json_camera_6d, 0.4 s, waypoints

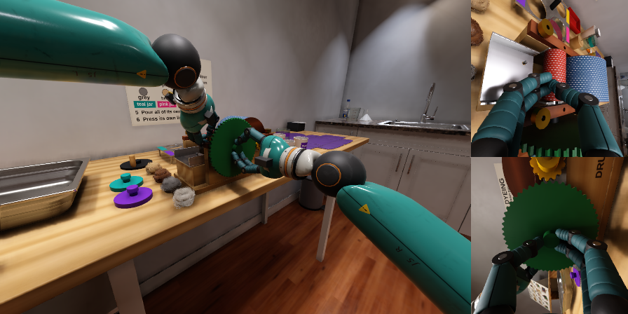R 10 -22 436, -63 -20 75, 2 96 28, 15, tips 0 -16 144, 12 17 146, -12 15 145. L -77 -58 471, 5 35 94, 57 -78 26, 0, tips 0 5 143, 12 -4 146, -12 -4 146. Base. Head -21 17. Camera 1083, 0 -96 -29
{"right": {"position": [0.010, -0.022, 0.436], "rotation": [0.779, -0.188, 0.599, 0.019, 0.961, 0.276], "gripper": 0.015, "thumb": [0.000, -0.016, 0.144], "index": [0.012, 0.017, 0.146], "middle": [-0.012, 0.015, 0.145]}, "left": {"position": [-0.077, -0.058, 0.471], "rotation": [-0.821, -0.519, 0.237, 0.568, -0.781, 0.259], "gripper": 0.000, "thumb": [0.000, 0.005, 0.143], "index": [0.012, -0.004, 0.146], "middle": [-0.012, -0.004, 0.146]}, "base": [0.000, 0.000, 0.000], "head": [-0.366, 0.300]}

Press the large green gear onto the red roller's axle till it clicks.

{"right": {"position": [-0.002, -0.026, 0.450], "rotation": [0.778, -0.188, 0.599, 0.021, 0.962, 0.273], "gripper": 0.000, "thumb": [0.000, 0.010, 0.131], "index": [0.012, -0.005, 0.137], "middle": [-0.012, -0.005, 0.137]}, "left": {"position": [-0.067, -0.056, 0.465], "rotation": [-0.824, -0.513, 0.239, 0.564, -0.784, 0.260], "gripper": 0.000, "thumb": [0.000, 0.004, 0.143], "index": [0.012, -0.005, 0.146], "middle": [-0.012, -0.003, 0.147]}, "base": [0.000, 0.000, 0.000], "head": [-0.366, 0.300]}
